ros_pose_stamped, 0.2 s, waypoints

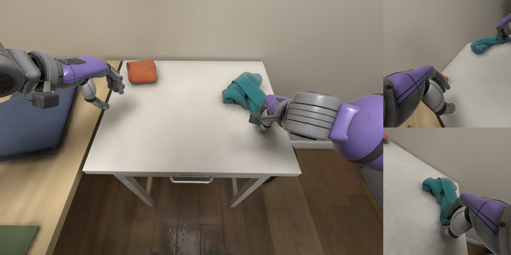R 476 -208 797, 7 -1 -100, 98 -21 7, 18, tips 15 32 125, 21 66 126, 4 65 125, -13 61 121. L 483 199 900, 14 -7 -99, -88 45 -16, 36, tips 15 -21 124, 21 -73 125, 4 -72 125, -13 -73 122. Base. Head 0 56. Camera 179 0 1215, 56 0 -83, 0 -100 0
right_pose: {position: {x: 0.4761, y: -0.2083, z: 0.7970}, orientation: {x: 0.778, y: 0.628, z: 0.023, w: 0.025}}
right_gripper: {position: 0.0181}
right_thumb: {thumb_x: 0.0153, thumb_y: 0.0322, thumb_z: 0.1247}
right_index: {index_x: 0.0207, index_y: 0.0658, index_z: 0.1257}
right_middle: {middle_x: 0.0041, middle_y: 0.0647, middle_z: 0.1251}
right_ring: {ring_x: -0.0125, ring_y: 0.0607, ring_z: 0.1215}
left_pose: {position: {x: 0.4834, y: 0.1992, z: 0.9003}, orientation: {x: -0.518, y: 0.852, z: -0.067, w: 0.042}}
left_gripper: {position: 0.0363}
left_thumb: {thumb_x: 0.0148, thumb_y: -0.0210, thumb_z: 0.1244}
left_index: {index_x: 0.0211, index_y: -0.0725, index_z: 0.1254}
left_middle: {middle_x: 0.0040, middle_y: -0.0722, middle_z: 0.1253}
left_ring: {ring_x: -0.0126, ring_y: -0.0729, ring_z: 0.1215}
base: {forward: 0.0000, left: 0.0000, turn_left: 0.000}
head: {pan: 0.000, tilt: 0.980}

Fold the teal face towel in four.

right_pose: {position: {x: 0.4749, y: -0.2083, z: 0.7920}, orientation: {x: 0.777, y: 0.629, z: 0.017, w: 0.020}}
right_gripper: {position: 0.0086}
right_thumb: {thumb_x: 0.0153, thumb_y: 0.0372, thumb_z: 0.1247}
right_index: {index_x: 0.0207, index_y: 0.0598, index_z: 0.1258}
right_middle: {middle_x: 0.0041, middle_y: 0.0597, middle_z: 0.1251}
right_ring: {ring_x: -0.0125, ring_y: 0.0557, ring_z: 0.1215}
left_pose: {position: {x: 0.4837, y: 0.1991, z: 0.9002}, orientation: {x: -0.518, y: 0.852, z: -0.067, w: 0.041}}
left_thumb: {thumb_x: 0.0147, thumb_y: -0.0211, thumb_z: 0.1244}
base: {forward: -0.0001, left: 0.0000, turn_left: 0.000}
head: {pan: -0.001, tilt: 0.980}
